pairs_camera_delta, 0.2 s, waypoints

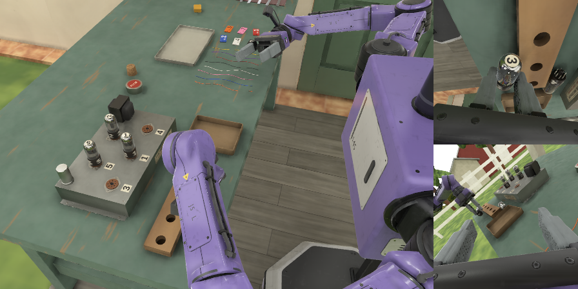R 103 -264 1050, -71 56 -44, -62 -20 76, 94. L -24 87 804, 11 34 93, -83 -48 28, 28. Camera 697, 0 -69 -72

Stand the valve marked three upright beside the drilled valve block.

R: position x=+0 y=+0 z=+0 | L: position x=-9 y=-8 z=-10 rotation rx=-11.0 ry=-5.0 rz=+2.8 grip=-28
